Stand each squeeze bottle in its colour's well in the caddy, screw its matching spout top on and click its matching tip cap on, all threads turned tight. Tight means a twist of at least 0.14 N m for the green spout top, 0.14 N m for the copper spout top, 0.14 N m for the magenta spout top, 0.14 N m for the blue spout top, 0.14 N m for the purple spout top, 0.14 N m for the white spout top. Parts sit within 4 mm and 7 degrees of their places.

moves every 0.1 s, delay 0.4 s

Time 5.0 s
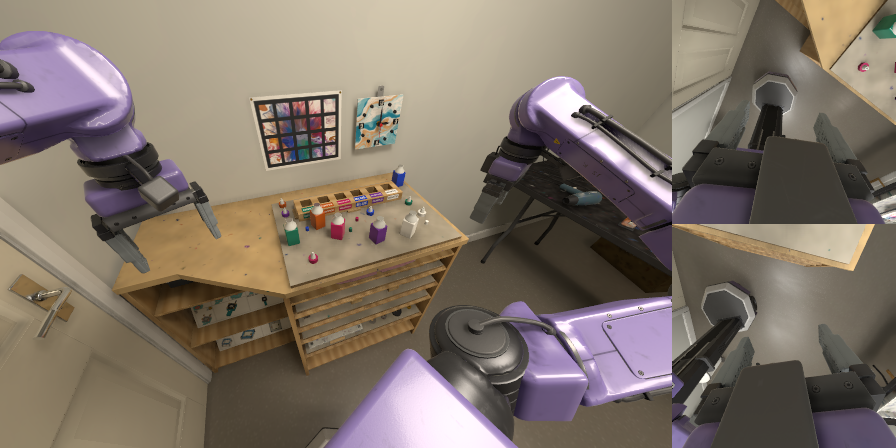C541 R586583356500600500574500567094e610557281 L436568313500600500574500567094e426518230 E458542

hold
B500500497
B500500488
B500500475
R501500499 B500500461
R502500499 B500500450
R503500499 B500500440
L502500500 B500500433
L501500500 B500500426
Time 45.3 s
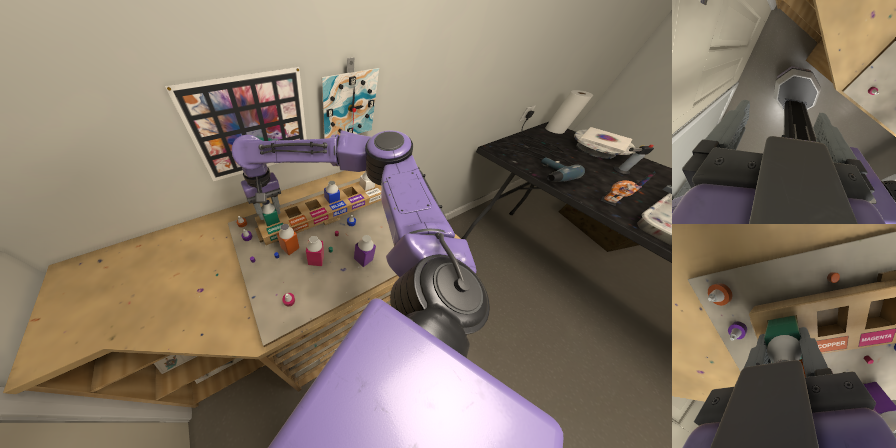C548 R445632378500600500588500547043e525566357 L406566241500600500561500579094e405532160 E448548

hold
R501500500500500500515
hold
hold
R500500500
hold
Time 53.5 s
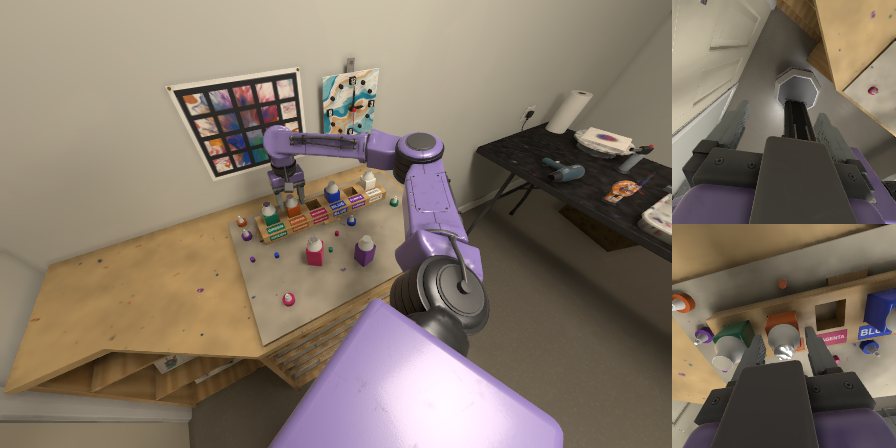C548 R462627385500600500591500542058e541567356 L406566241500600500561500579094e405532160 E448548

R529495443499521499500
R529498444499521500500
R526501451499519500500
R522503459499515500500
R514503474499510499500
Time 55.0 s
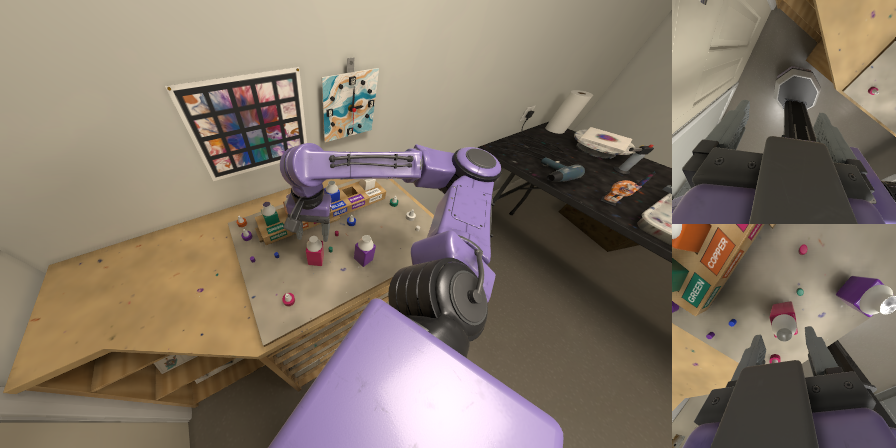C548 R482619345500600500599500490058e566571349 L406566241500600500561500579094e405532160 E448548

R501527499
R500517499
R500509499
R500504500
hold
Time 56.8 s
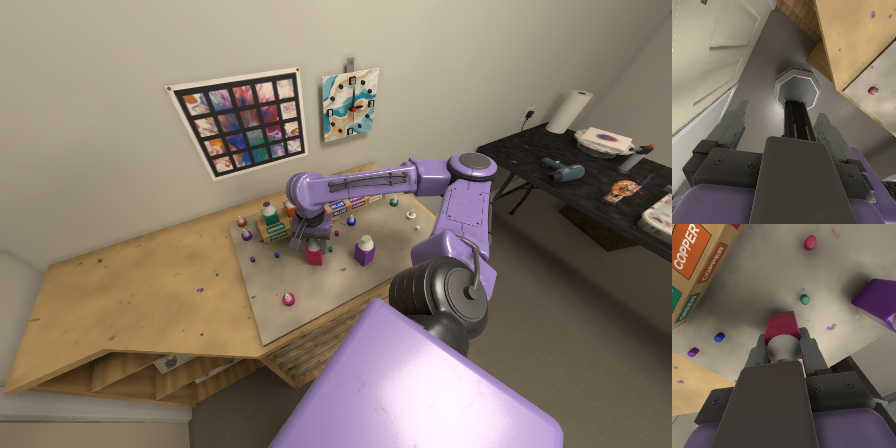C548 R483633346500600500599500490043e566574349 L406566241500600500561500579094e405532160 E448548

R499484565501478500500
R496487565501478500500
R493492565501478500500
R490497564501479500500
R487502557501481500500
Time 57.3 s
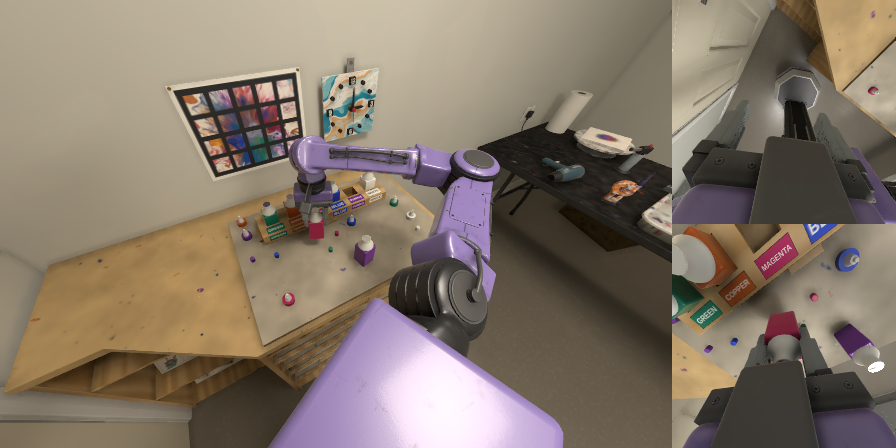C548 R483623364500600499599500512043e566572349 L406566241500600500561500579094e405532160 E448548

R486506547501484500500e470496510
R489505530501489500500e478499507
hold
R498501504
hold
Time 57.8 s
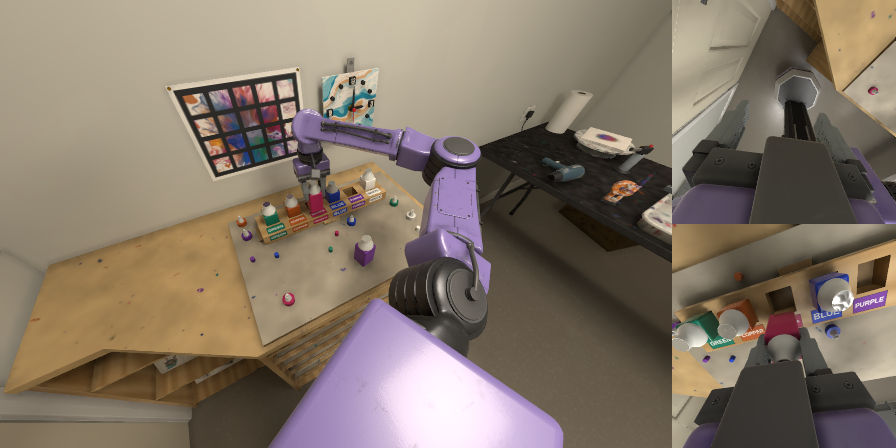C548 R480621390500600499591500541043e556567353 L406566241500600500561500579094e405532160 E448548

hold
R500500500
R500502500
R500504500
R500508500
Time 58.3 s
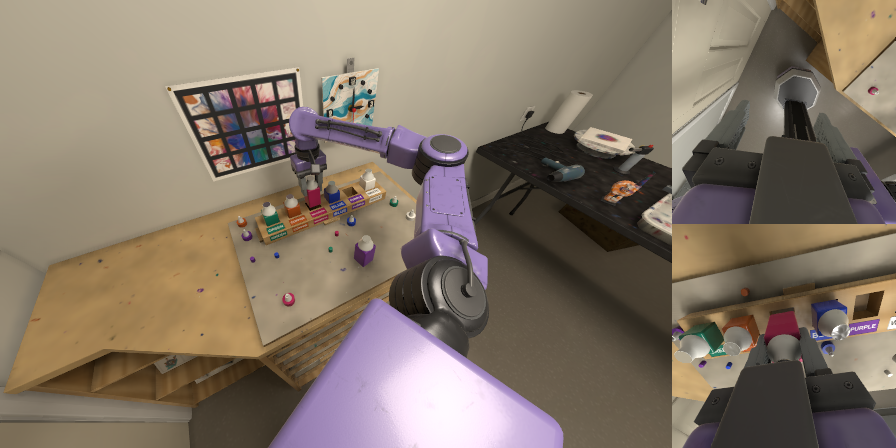C548 R478622396500600500588500547043e551567354 L406566241500600500561500579094e404532160 E448548

R500512499
R500518500
R500523500
R500523500
R500519500
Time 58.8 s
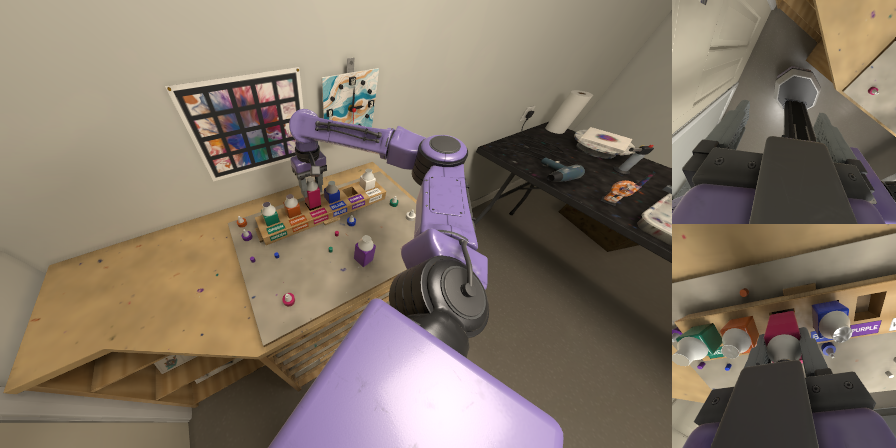C548 R478624396500600500588500547043e551567354 L406566241500600500561500579094e405532160 E448548

R500512499
R500506499
hold
hold
hold
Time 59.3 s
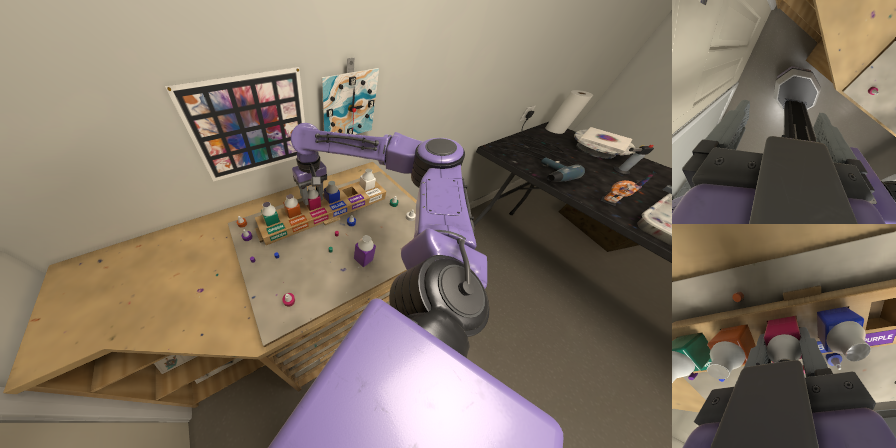C548 R478632396500600500588500547043e551569355 L406566241500600500561500579094e405532160 E448548

R500500500500500500515
hold
hold
hold
hold
hold
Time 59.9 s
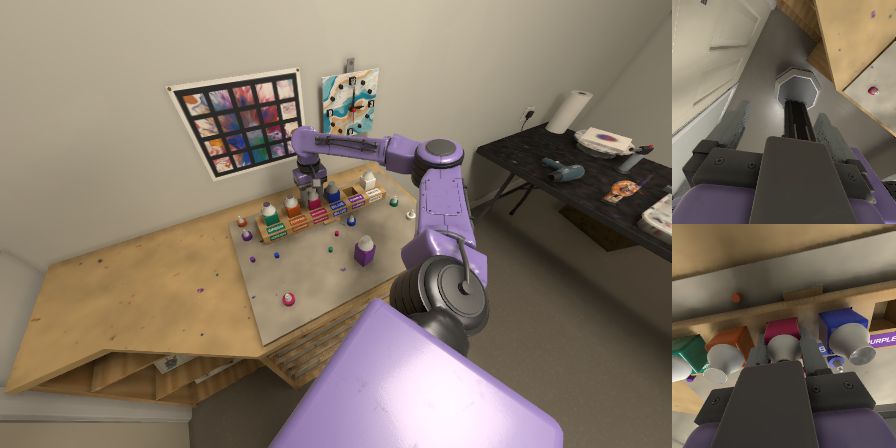C548 R478633396500600500588500547045e551569355 L406566241500600500561500579094e405532160 E448548

R501484500
R503470497
R513465484499498500500
R525471468497497499500
R537480455496495498500
R543485448495494497500
R546489445495494496500
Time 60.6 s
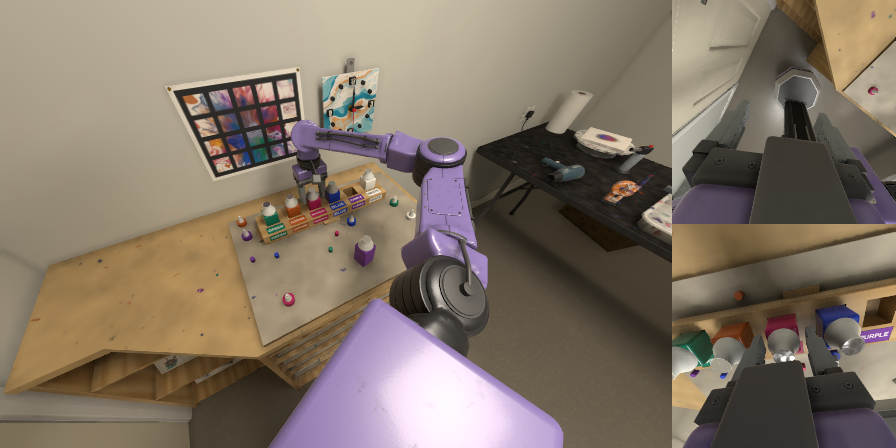C548 R478628395500600500588500547058e551569354 L406566241500600500561500579094e405532160 E448548

R546492444494494496500
R546494443494494496500
R546495443494493496500
R547496443495493496500e538522466
R547498444495494496500e535519463
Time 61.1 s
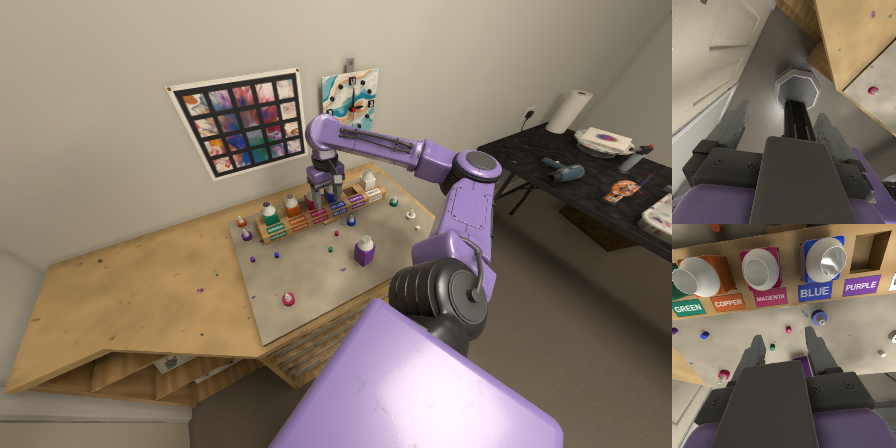C548 R493620377503600495584500554058e567573348 L406566241500600500561500579094e404532160 E448548

R543500449496495496500
R535502457496495496500
R523502472
hold
R504501495
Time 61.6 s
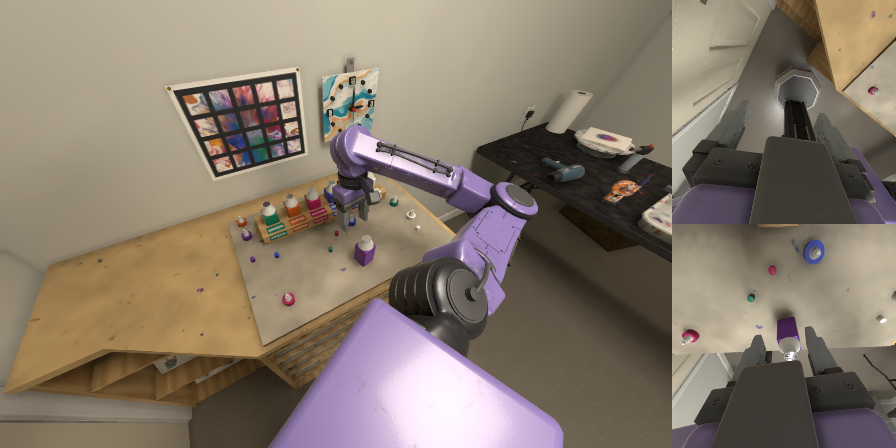C548 R512618354508599489579500561058e583583335 L406566241500600500561500579094e405532160 E448548

hold
hold
hold
R500510500499499500500
R500520500
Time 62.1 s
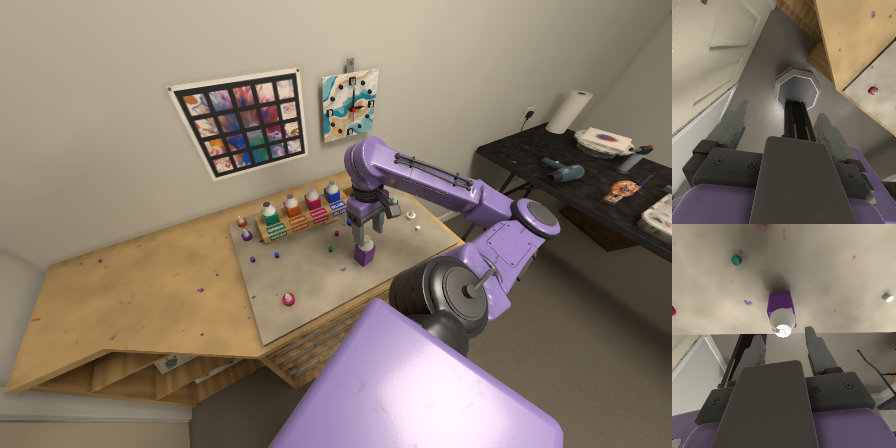C548 R519619345511599487577500564058e590586326 L406567241500600500561500579094e405532160 E448548

R500532501
R500536500500499500500
R500533500
R500527499e501516493
R499517500
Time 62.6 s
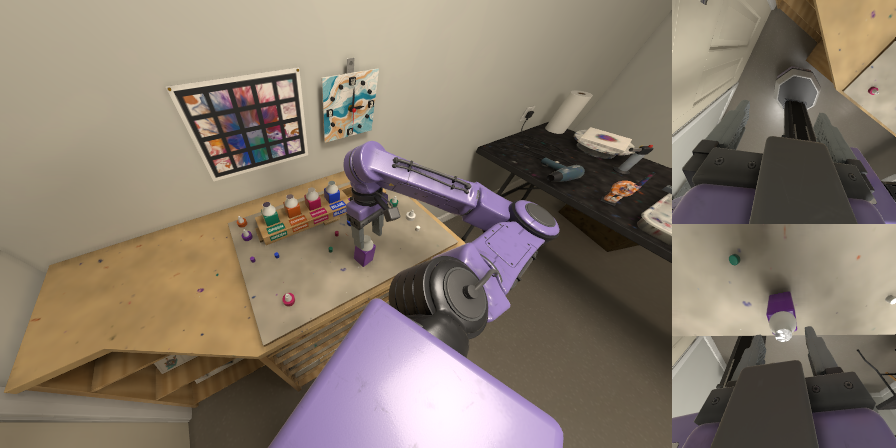C548 R519623345511598486577500564058e590587326 L406567241500600500561500579094e405532160 E448548

R500510500
hold
R500502500
hold
R500500500500500500482
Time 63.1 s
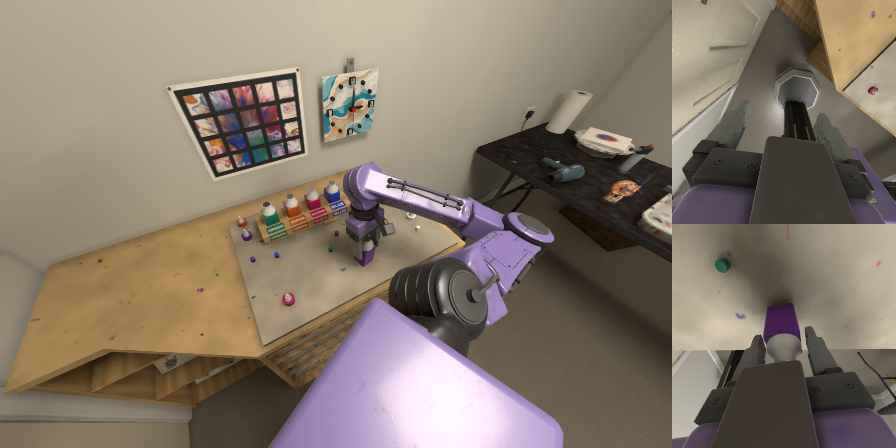C548 R519634345511598486576500565058e591593324 L406566241500600500561500579094e405532160 E448548

hold
hold
hold
hold
hold
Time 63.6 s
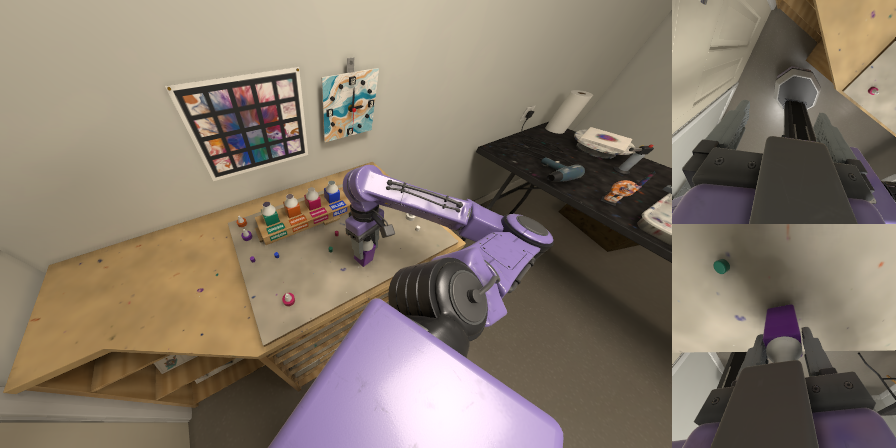C548 R519635345511598487576500565047e591594323 L406566241500600500561500579094e405532160 E448548

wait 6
R499499499500500500512
hold
hold
R500500500
hold
hold
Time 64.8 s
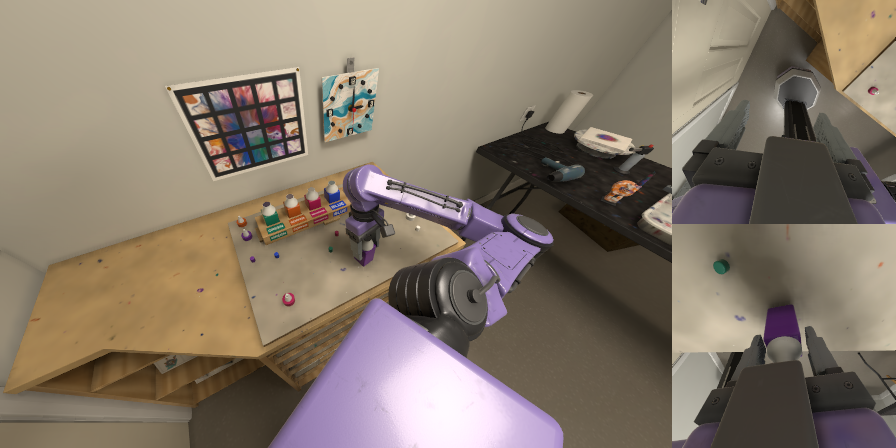C548 R519635345511598487576500565058e591594323 L406566241500600500561500579094e405532160 E448548

R500483500
R500467500
R500455500501499500500
R500455500501498500500
R500468500500498500500
hold
R500494500
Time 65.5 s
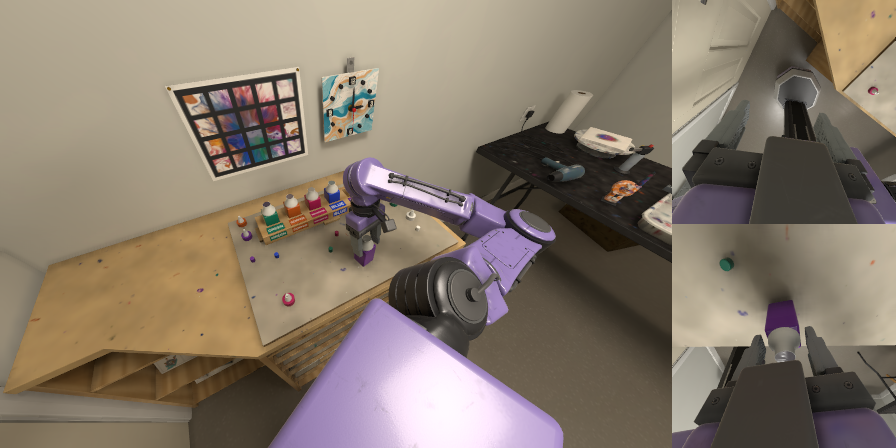C548 R519629345511598487576500565058e591591324 L406566241500600500561500579094e405532160 E448548

hold
hold
hold
R500510500500501500500
R501520500500502500500
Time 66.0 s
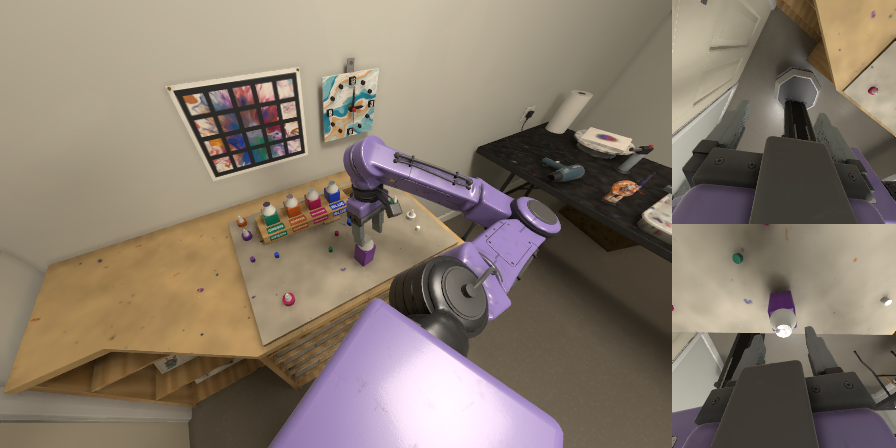C548 R519618345511599487575500566058e590585327 L406566241500600500561500579094e405532160 E448548

R501532501e502519492
R501536501500502500500e501521491
R500534500
R500527500
R499517499
R500510500
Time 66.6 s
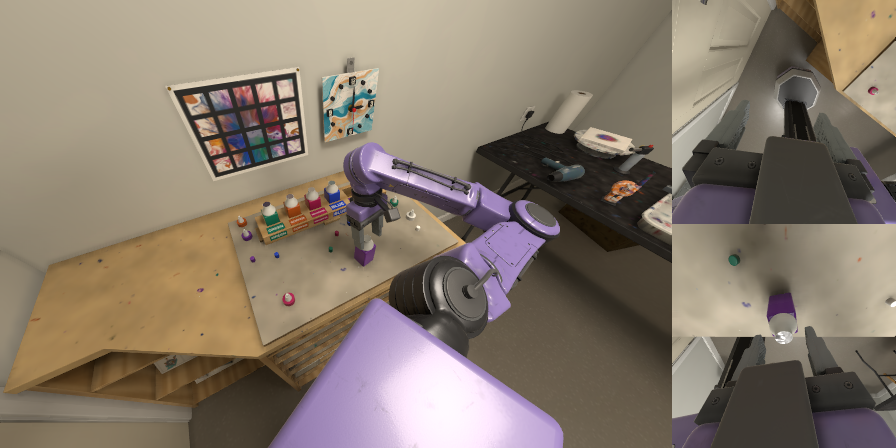C548 R520624345511598487576500565058e591588326 L406566241500600500561500579094e405532160 E448548

R500504500
hold
hold
R500500500500500500482
hold
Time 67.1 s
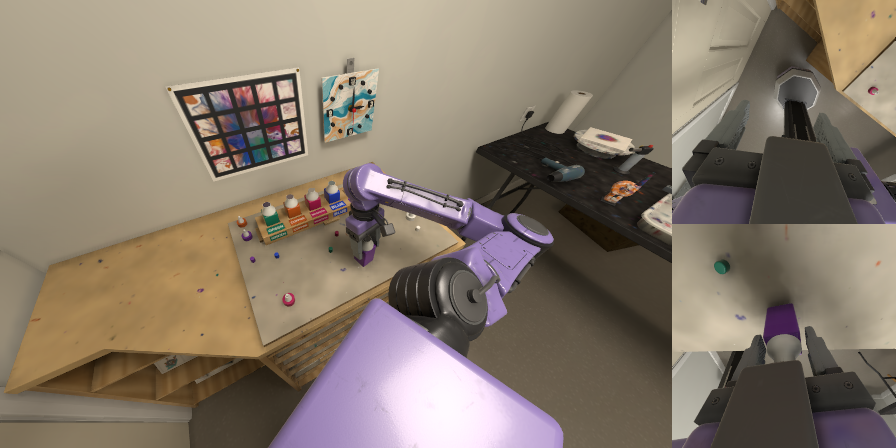C548 R519634345511598486577500564058e591594323 L406567241500600500561500579094e405532160 E448548

hold
hold
hold
hold
R500489505
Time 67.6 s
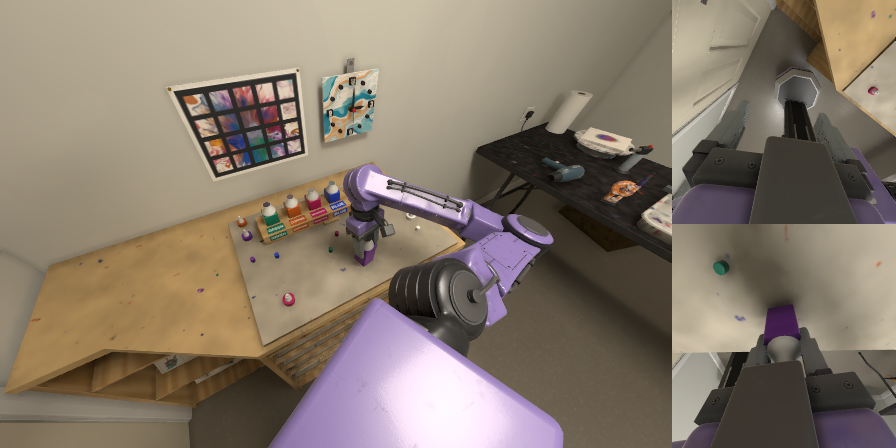C548 R520635345511598487577500564043e591594323 L406567241500600500561500579094e405532160 E448548

R500479512500501500500
R499472531500503500500
R499473548500505500500
R498476562501506500500
R497481568501506500500
R496484570501506500500
R495487570501506500500
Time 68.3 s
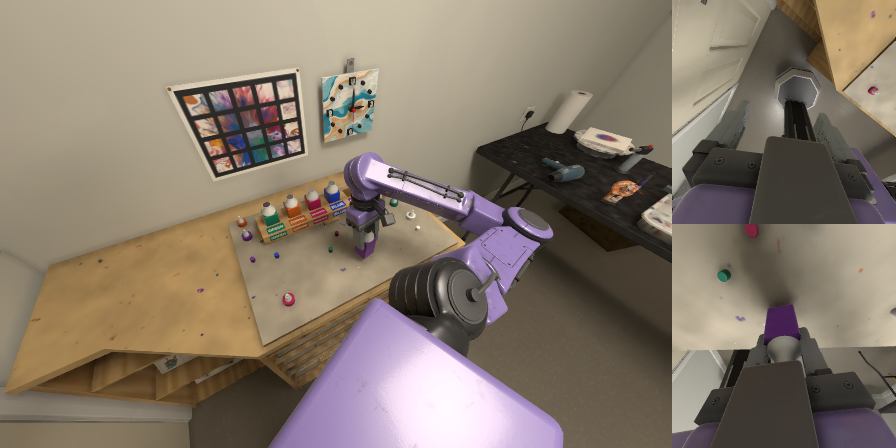C548 R519629351511598486578500563043e590591326 L406567241500600500561500579094e404532160 E448548

R494489570501506500500
R492491570501506500500
R490495571501506500500
R488498569501506500500
R486503562502505500500
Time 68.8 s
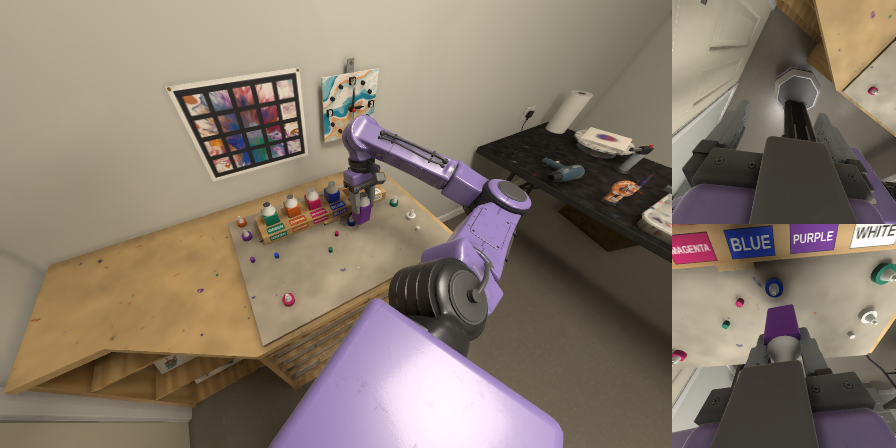C548 R518622378510598485583500556043e581583337 L406567241500600500561500579094e404532160 E448548

R485505551502504500500
R489505533502503500500
R494502517
hold
R501500501
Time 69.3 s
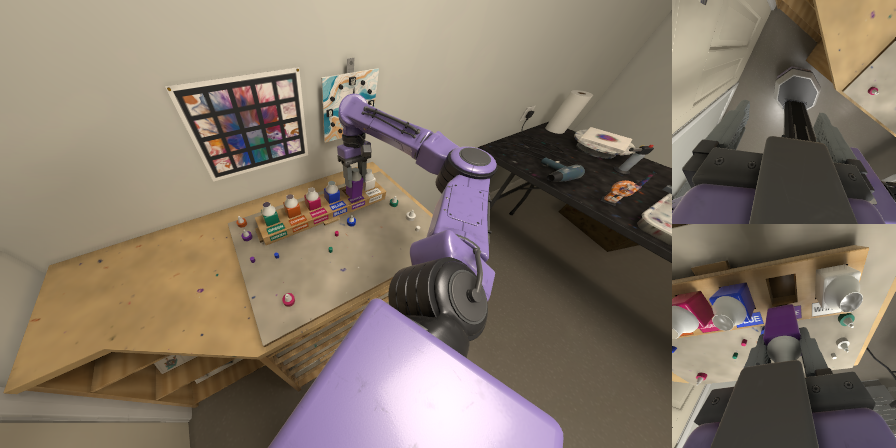C548 R513621406508598483587501549043e564571349 L406567241500600500561500579094e405532160 E448548

R501500500
hold
R500502500
R500504500
R500508500
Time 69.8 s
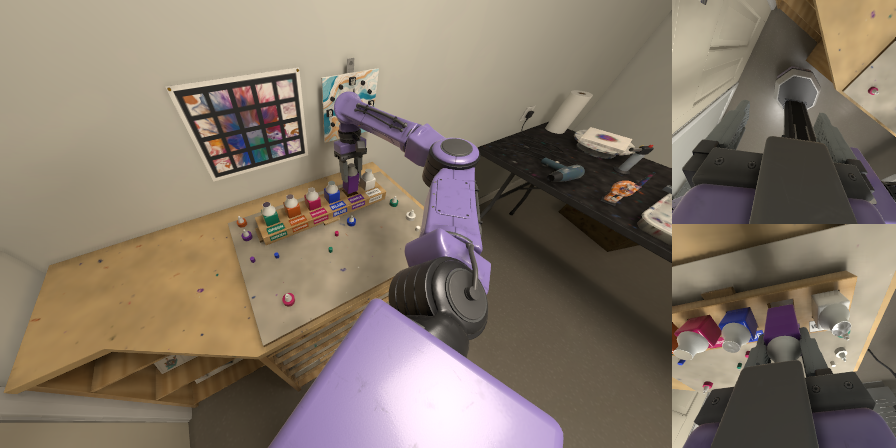C548 R511621412508599485588500547043e556568353 L406567241500600500561500579094e404532160 E448548

R501512500
R500518500
R500523500
R500524500
R500519500
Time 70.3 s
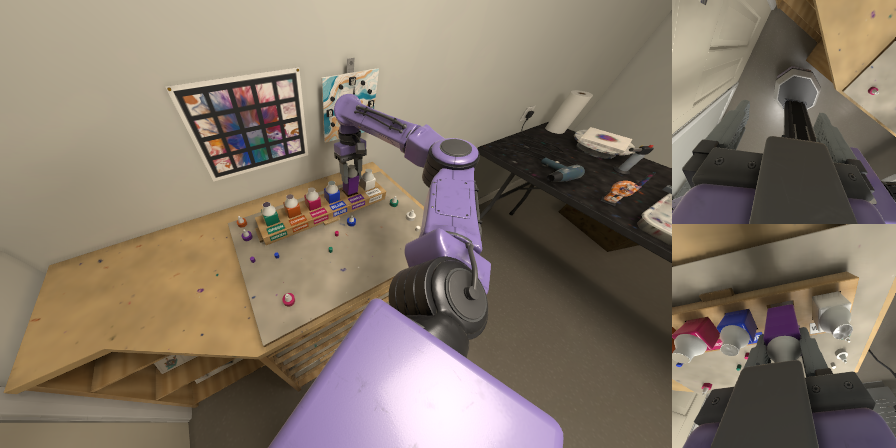C548 R511623412508598485588500547043e556568353 L406567241500600500561500579094e404532160 E448548

R500512500
hold
hold
hold
R500500500500500500515
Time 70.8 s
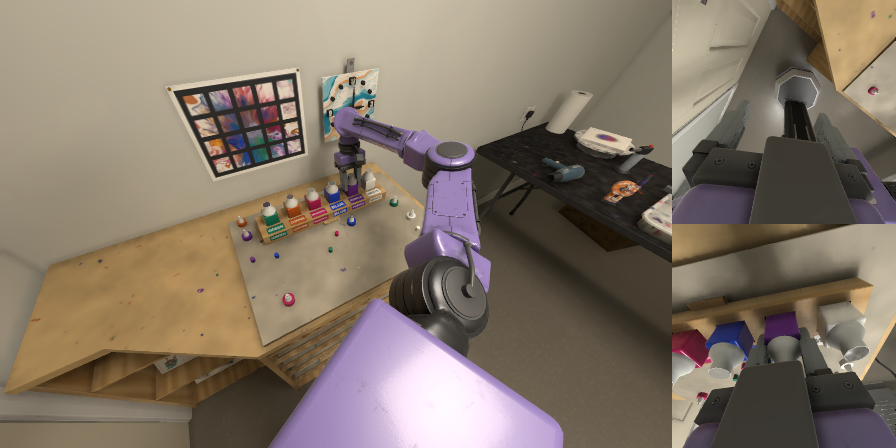C548 R512632412508598485588500547043e556570353 L406567241500600500561500579094e405532160 E448548

hold
hold
hold
hold
hold
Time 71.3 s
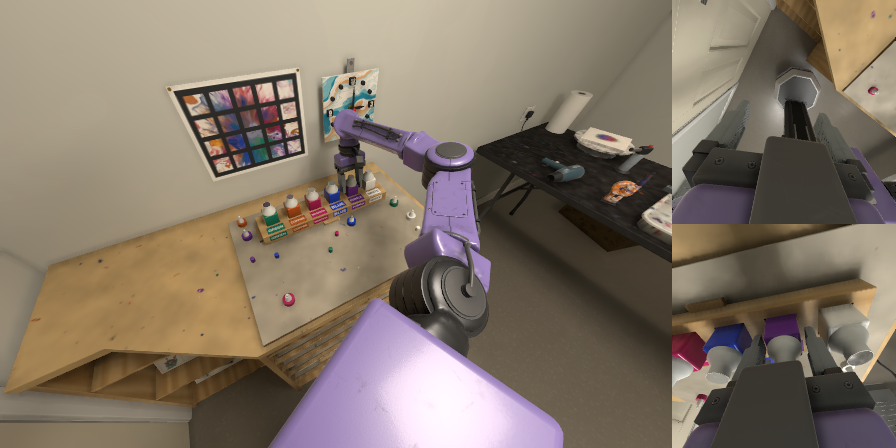C548 R511633412508599485588500547058e556570353 L406567241500600500561500579094e405532160 E448548

R500485499
R501469499
R503454498501504500500
R508451496501511500487
R522462489502522501500
R538478483503533501500
R551496477504541501500
R558507475505545501500
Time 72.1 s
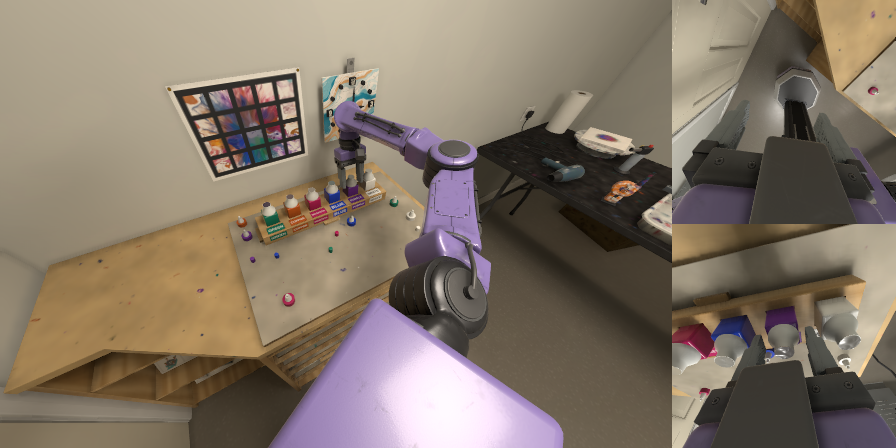C548 R512626412508599485589500546058e557569353 L406567241500600500561500579094e405532160 E448548

R559515474505547500500
R558519475505548499500
R557522475504548498500
R558525475504548498500
R558528475504547497500
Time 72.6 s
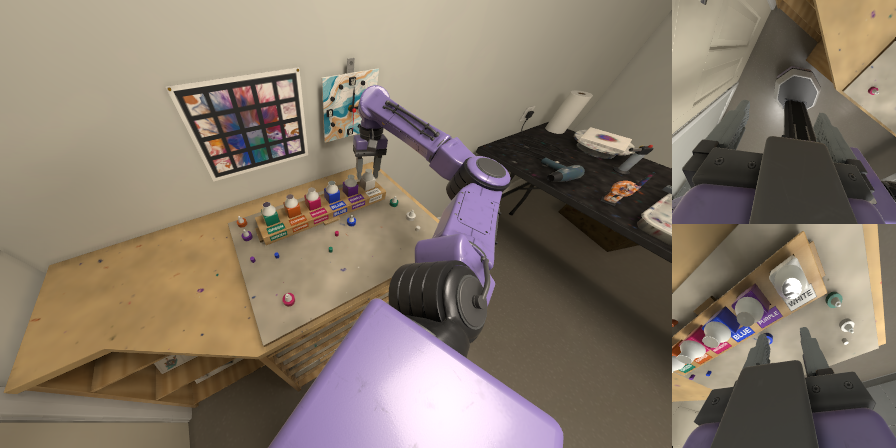C548 R526616406500599488600500504045e573577345 L406567241500600500561500579094e404532160 E448548

R556530476503546497500
R548530480502541496500
R538527484502535497500e512515469
R523519490501522498500
hold
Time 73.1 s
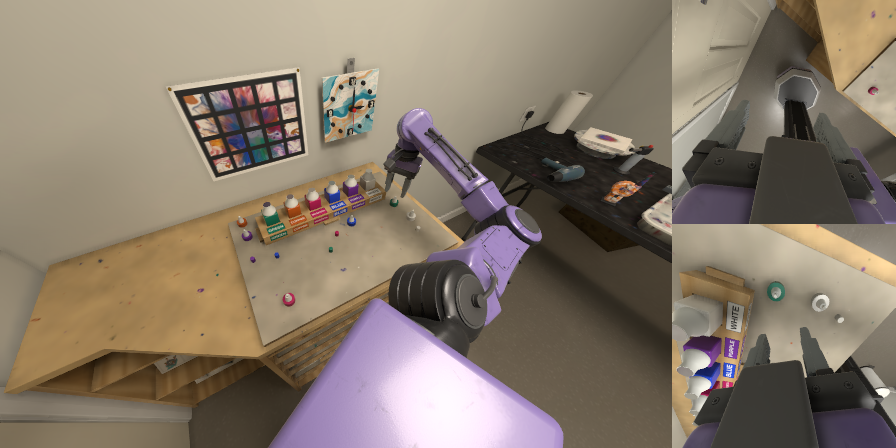C548 R549625396497600497581501441045e589594326 L406567241500600500561500579094e405532160 E448548

R504503498500504499500
R501501500
hold
hold
R499512500
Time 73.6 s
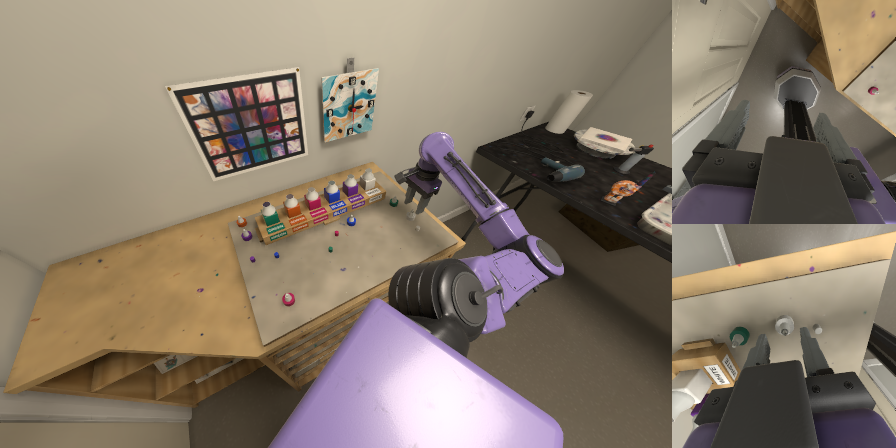C548 R564635390499600500549501413045e594600314 L406566241500600500561500579094e405532160 E448548

R499524500
R499532499e495517495
R500530500
R500521500
R500512500
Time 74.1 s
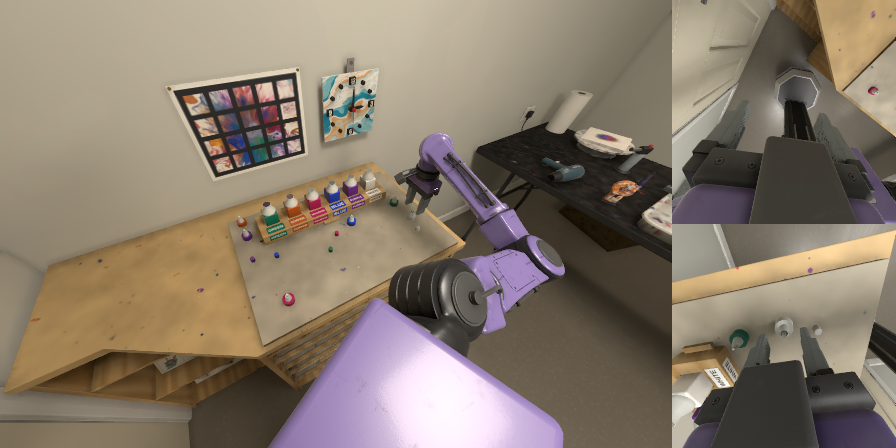C548 R564636390500600500547500412045e594600314 L406566241500600500561500579094e405532160 E448548

hold
hold
hold
R500500500500500500460
R500500500500500500460
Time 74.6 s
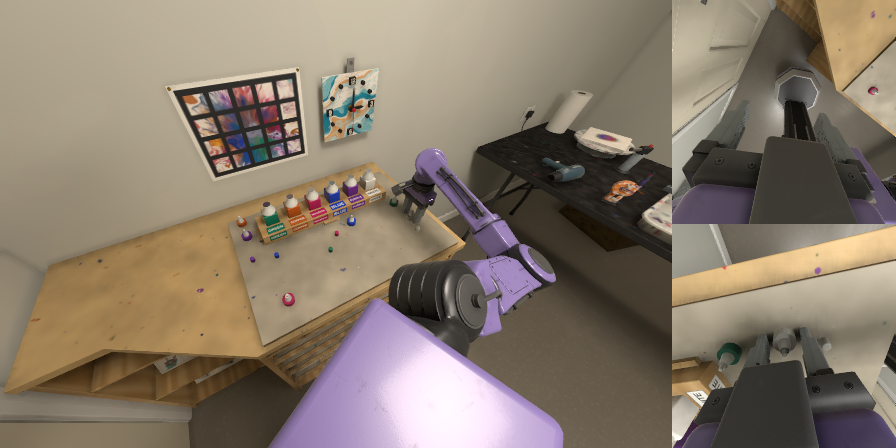C548 R564646390500600500547500412045e592605312 L406566241500600500561500579094e405532160 E448548

R500500500500500500460
R500500500500500500490
R500500500500500500490
R500500500500500500490
hold
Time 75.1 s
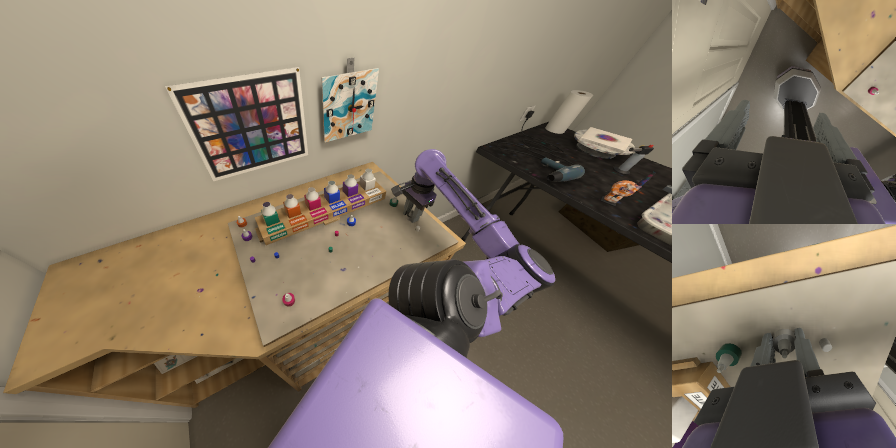C548 R564647390500600500547500412031e592605312 L406566241500600500561500579094e405532160 E448548

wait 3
R499491500500494500500
R499482500500486500500
R496474500500469500500e499496506
R493471500500452500500e497499508
R490471501500439500500e494501511
R488471503500433499500e496494513
R486472504500431499500e497489515
R485473504500431499500e499484515
R484473505500430500500e500481515
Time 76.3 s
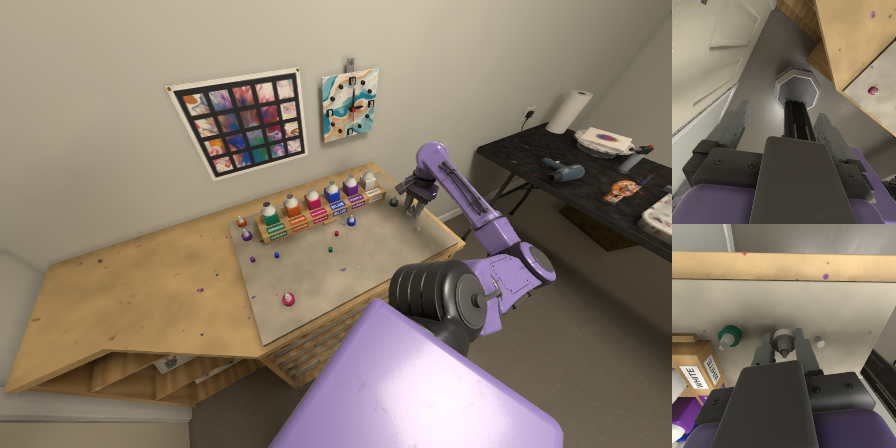C548 R563640390500600500570500428031e592604313 L406566241500600500561500579094e404532160 E448548

R484474506500430500500e499479516
R483475508500430500500e497480517
R482476509500431499500e494482519
R481477511500431499500e492485519
R481478512500430499500e491485519
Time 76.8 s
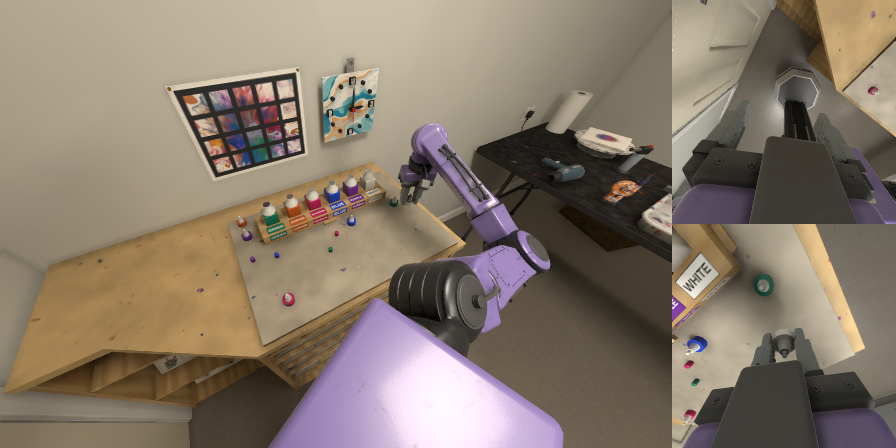C548 R557628391500600501599500517031e591600319 L406566241500600500561500579094e405532160 E448548

R480480514500430500500e488486521
R480482515500430500500e485488523
R479485517500430500500e483491523
R478487519500430500500e481493523
R479489521501430500500e480492523
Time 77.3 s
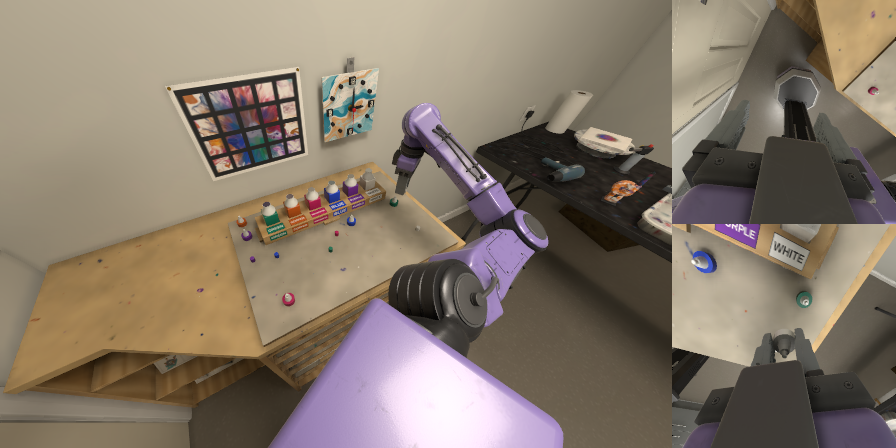C548 R550618395500600500540500592031e589592326 L406566241500600500561500579094e405532160 E448548

R479492522501430500500e480490522
R480495523501430500500e481490519
R481498524501430500500e482482519
R482501525500430500500
R482503526500430500500
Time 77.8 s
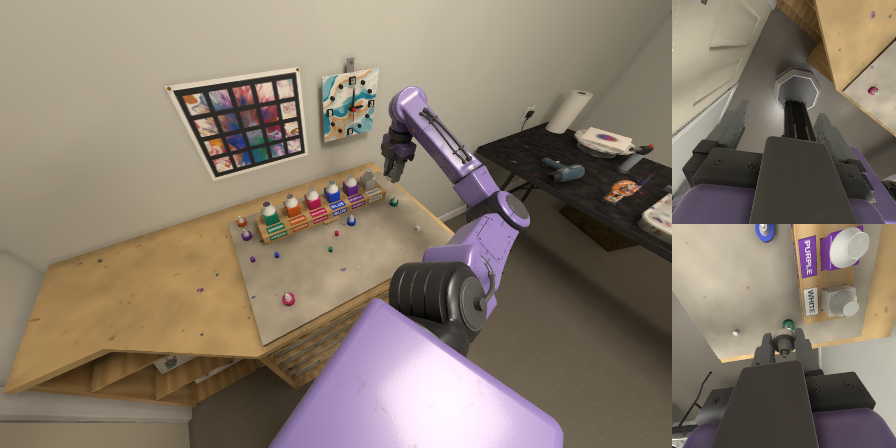C548 R541612402500600499445500584031e582588336 L406566241500600500561500579094e405532160 E448548

R483506526501430501500
R484508525501431501500
R486509523501437501500
R488508520501445500500
R491507515501460500500
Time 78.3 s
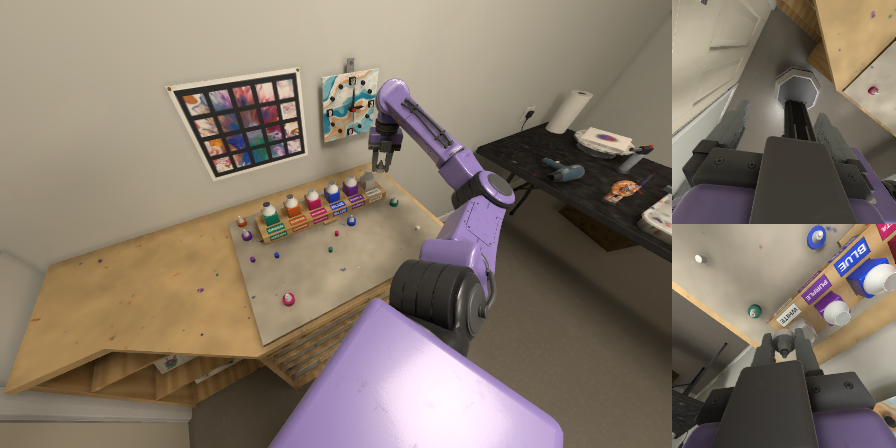C548 R534612412501600499400501500031e574580343 L406566241500600500561500579094e405532160 E448548

R494505510501474500500
hold
R499501502500494500500
hold
hold
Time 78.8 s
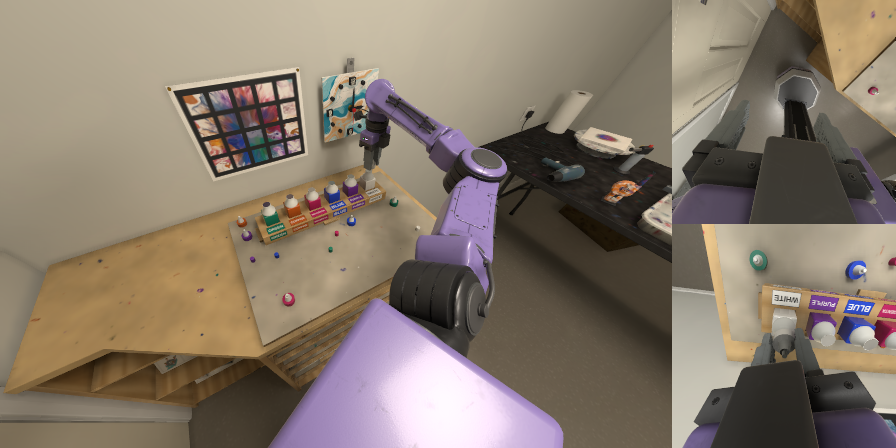C548 R528615421501600500434500425031e567570348 L406566241500600500561500579094e405532160 E448548

hold
R500504499
R500509499
R500512499
R500513500
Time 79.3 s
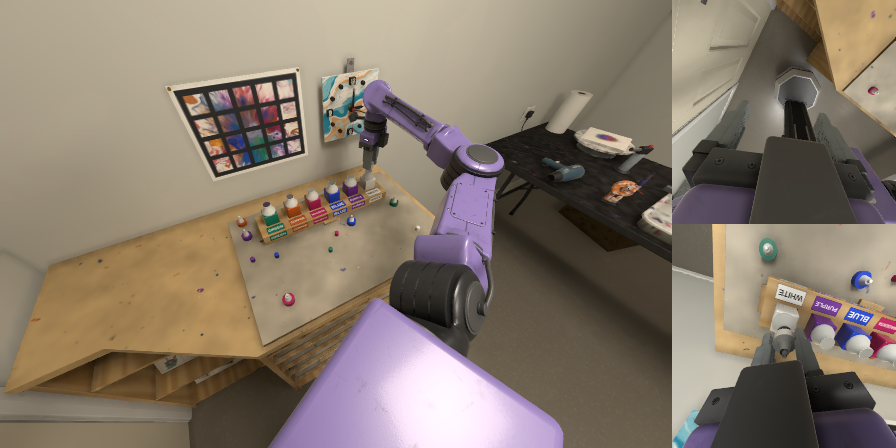C548 R527615422500600500444500417031e566569349 L406566241500600500561500579094e405532160 E448548

R500512500
R500511500
R500507500
hold
hold
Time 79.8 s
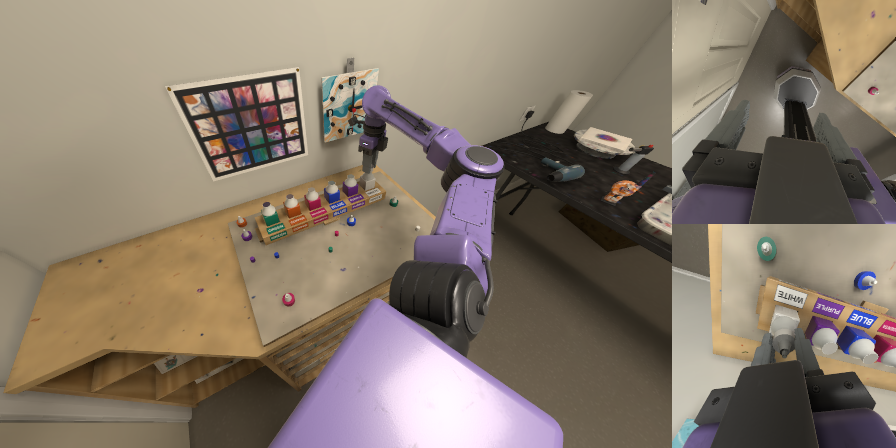C548 R527619422501600500443500418031e566570348 L406566241500600500561500579094e404532160 E448548

hold
R500503500500523500500
R500503500500546501500
R500503500500565501500
R500503501500572501500
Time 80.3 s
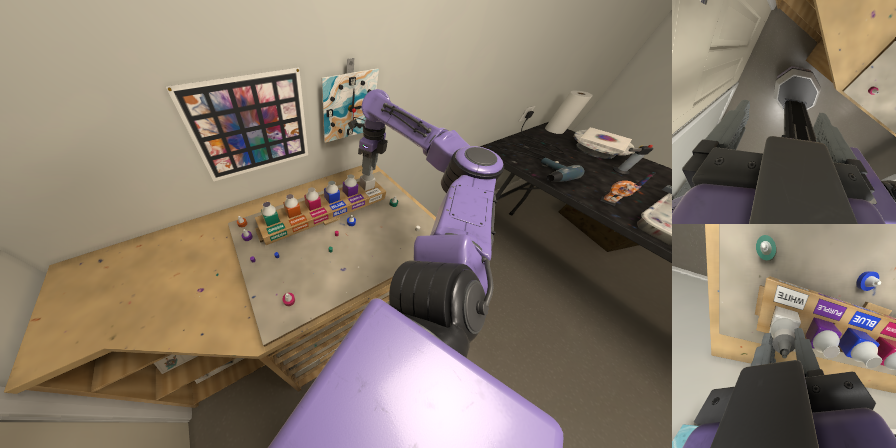C548 R527621422500600500443500418031e567570349 L406566241500600500561500579094e405532160 E448548

R500503501500574500500
R500503501500574500500
R500502500500574500500
R500502500500574500500
R500502500500574500500
